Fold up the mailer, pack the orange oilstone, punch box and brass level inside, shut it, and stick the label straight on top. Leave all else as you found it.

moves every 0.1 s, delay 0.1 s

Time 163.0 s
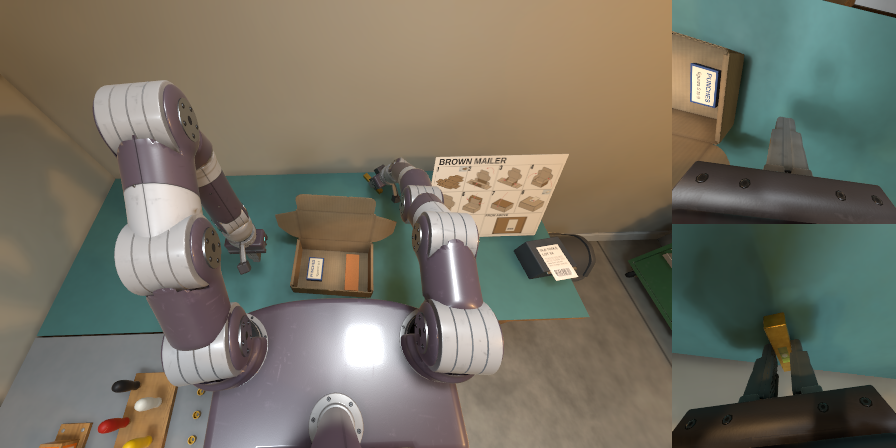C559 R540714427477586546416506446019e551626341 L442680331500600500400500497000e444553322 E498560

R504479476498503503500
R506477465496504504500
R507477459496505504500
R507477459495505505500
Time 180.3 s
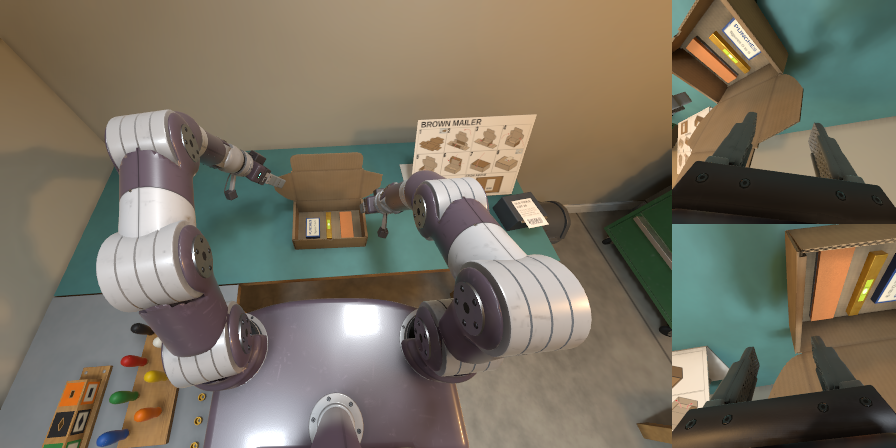C559 R534687379488589545402495483065e544581309 L452660392541584537426507567065e440564322 E498560

R519471517499479505500e521492512
R511465520503476505500e518494511
R503461522506474505500 L500499499
R495463523507473503500
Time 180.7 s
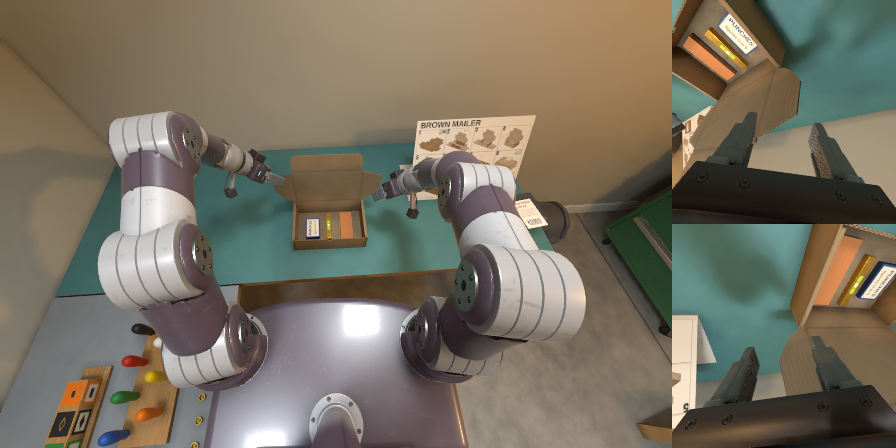C559 R542676387468587537412487455065e553578314 L451660393541583538427506568065e439565323 E498560

R486471523509474499500
R484482518508480497500
R491492508505489498500
R498497501502497500500
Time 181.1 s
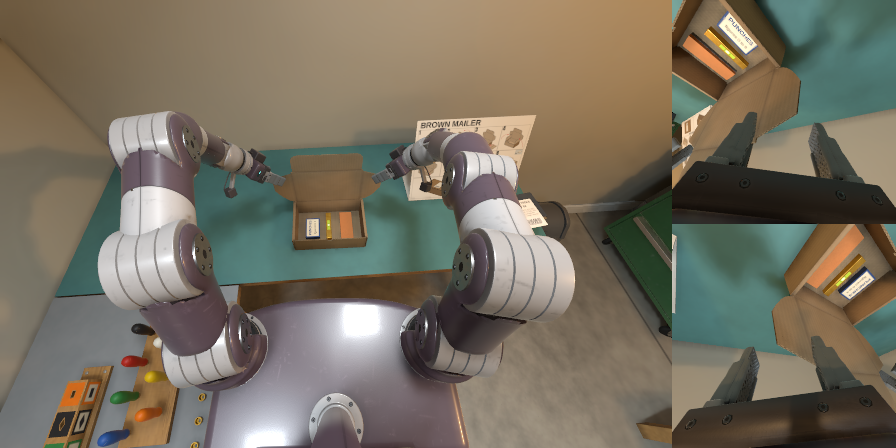C559 R537664397455583532434493425065e555579319 L451660393541583538427506568065e439565322 E498560

hold
hold
hold
hold
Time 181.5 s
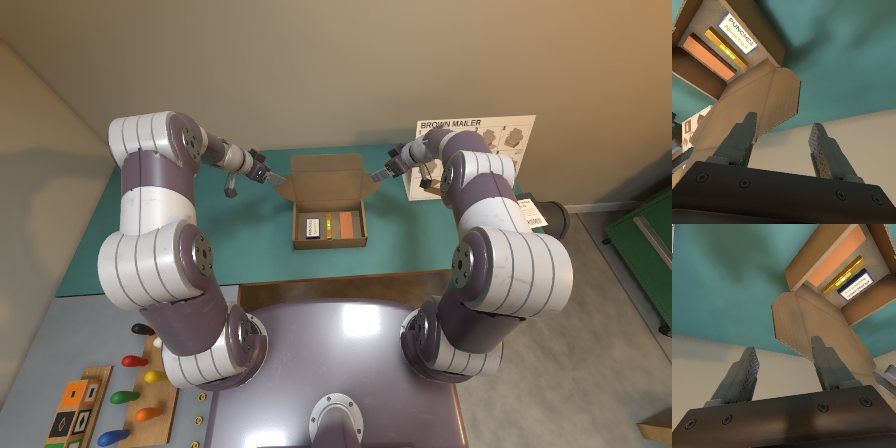C559 R537663398454583532436494423065e555579320 L451660393541583538427506568065e439565323 E498560

R499500499
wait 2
R500499499
hold
R499500499 L501501499
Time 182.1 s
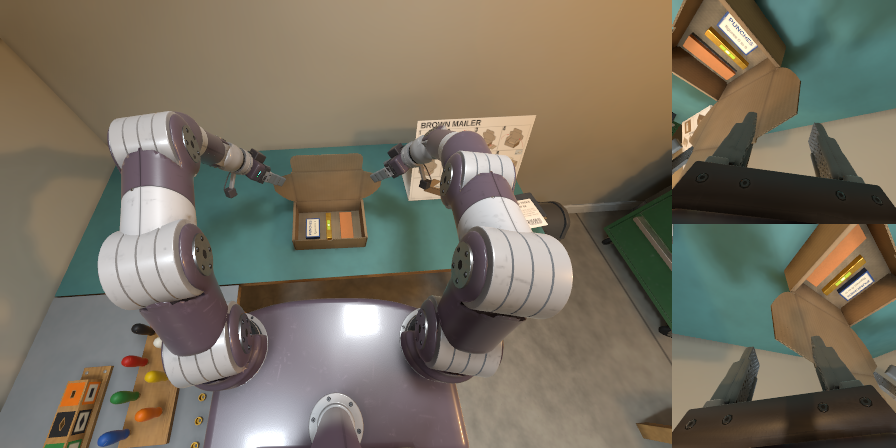C559 R537663398454583532436494423065e555579320 L451660393541583538427506568065e439565323 E498560

R492510497500501500500 L509510500
R484520496500503500500 L517520501500500499500
R484519495496508503500 L517519501497495497500
R490511495492515506500 L511511499493487494500
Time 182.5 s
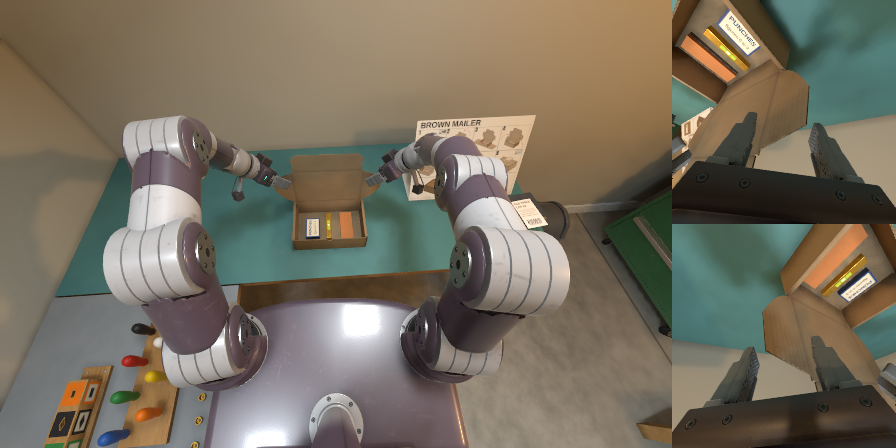C559 R532669397455583533433493426065e553581320 L456666393542583537427507568065e441568325 E498560

R495503495489520508500 L506504497490481491500
R498498494488523509500 L502499495489478489500
R500497493487524510500 L501498492488476489500
R500497491487524510500 L501497491487476489500
